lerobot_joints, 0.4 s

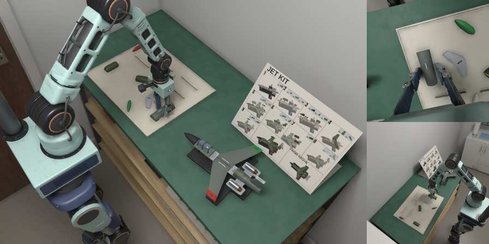R joints -6 42 -1 116 2 22 0, 456 42 34, 0 0 -100, -7 100 0, 46. Torso joints 456. Base. Camera -74 -754 1203, 38 47 -80, 78 -62 0
{"j1.pos": -6.4, "j2.pos": 41.9, "j3.pos": -1.0, "j4.pos": 116.1, "j5.pos": 2.1, "j6.pos": 22.3, "j7.pos": -0.2, "grip.pos": 33, "t1.pos": 455.5, "forward.pos": 0.0, "left.pos": 0.0, "turn_left.pos": 0.0}

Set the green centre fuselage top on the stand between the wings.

{"j1.pos": -6.3, "j2.pos": 41.9, "j3.pos": -1.0, "j4.pos": 116.1, "j5.pos": 2.1, "j6.pos": 22.2, "j7.pos": -0.2, "grip.pos": 25, "t1.pos": 455.5, "forward.pos": 0.0, "left.pos": 0.0, "turn_left.pos": 0.0}
